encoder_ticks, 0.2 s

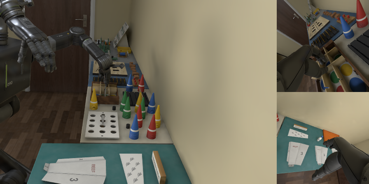R joints 143 63 -82 104 -86 108 -131, 400 -321 435, 0 0 -100, 99 -15 0, 96, tips 15 -12 123, 21 106 124, 4 106 125, -13 107 122, -28 104 102. L joints 123 66 -129 109 69 -108 141, 404 476 92, -4 11 -99, 22 -97 -12, 13, tips 15 -33 125, 24 -61 126, 7 -61 125, -10 -40 66, -22 -39 59. Torso joints 212. Base. Camera 819 -1018 680, -12 92 -38, 98 17 10
3674,2760,1118,3232,1075,3280,556,96,15,-12,123,21,106,124,4,106,125,-13,107,122,-28,104,102,3451,2797,580,3290,2837,814,3657,13,15,-33,125,24,-61,126,7,-61,125,-10,-40,66,-22,-39,59,212,0,0,2048

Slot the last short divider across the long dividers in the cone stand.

3675,2759,1119,3231,1075,3280,555,96,15,-12,123,21,106,124,4,106,125,-13,107,122,-28,104,102,3465,2789,565,3280,2788,868,3562,13,15,-33,125,24,-61,126,7,-61,125,-10,-40,66,-21,-39,58,212,0,0,2048
